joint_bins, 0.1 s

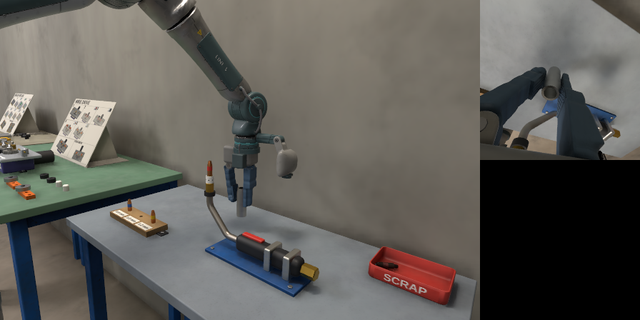R joints 9 60 75 -1 45 160, 693 -104 81, 0 -1 -100, 21 -98 1, 25. Torso joints 254. Camera 130 -625 369, 70 68 -22, 70 -71 2

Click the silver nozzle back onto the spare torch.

128 117 134 128 133 127 0 128
